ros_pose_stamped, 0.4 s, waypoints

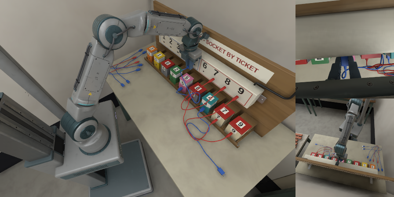R 636 205 198, 9 3 -100, 31 -95 0, 16. Base. Camera 314 -368 784, 7 60 -80, 96 -25 -10
pose: {position: {x: 0.6363, y: 0.2049, z: 0.1983}, orientation: {x: -0.987, y: -0.156, z: -0.044, w: 0.006}}
gripper: {position: 0.0158}
base: {forward: 0.0000, left: 0.0000, turn_left: 0.000}

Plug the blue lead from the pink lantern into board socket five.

pose: {position: {x: 0.6395, y: 0.2056, z: 0.1987}, orientation: {x: -0.987, y: -0.155, z: -0.045, w: 0.006}}
gripper: {position: 0.0000}
base: {forward: 0.0001, left: 0.0000, turn_left: 0.000}
